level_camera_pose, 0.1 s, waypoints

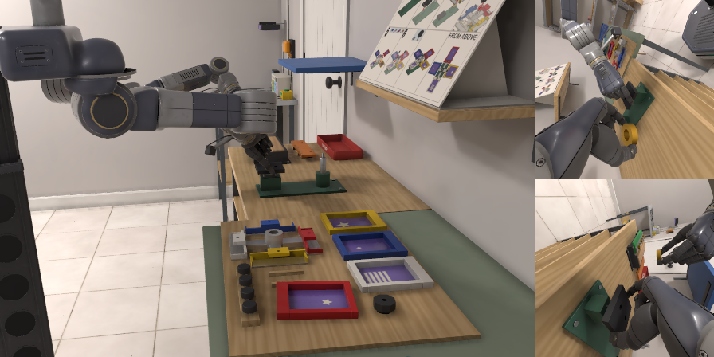R -6 438 1485, 61 79 9, -14 0 99, 45, tips 15 6 124, 15 87 126, 6 45 63, -10 43 56, -22 42 51. L -53 366 1636, 53 84 9, -14 -1 99, 21, tips 15 -21 124, 15 -69 125, 7 -45 63, -10 -42 56, -22 -42 51. Base. Camera 517, -1 31 95, 100 2 0
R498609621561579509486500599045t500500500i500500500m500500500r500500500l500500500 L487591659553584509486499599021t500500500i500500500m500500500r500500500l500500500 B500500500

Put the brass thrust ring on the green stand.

R499609621561579508487500599030t501520499i500480499l501499501 L487591659553584509485498599006t500485497i502516496
